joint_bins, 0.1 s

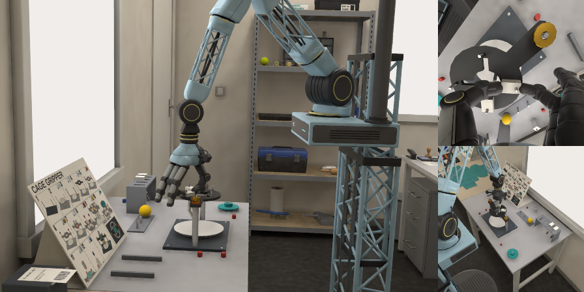R joints -30 43 -7 119 15 19 -29, 565 232 151, 0 0 -100, 77 64 0, 29, tips 0 -27 157, 30 94 176, 0 25 159, -30 100 175. Torso joints 651. Base. Camera 515 1873 574, -3 -99 -15, -100 2 3

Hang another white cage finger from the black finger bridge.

128 128 128 128 128 128 128 46 128 115 133 128 128 128 128 147 139 128 128 128 128 128 128 128
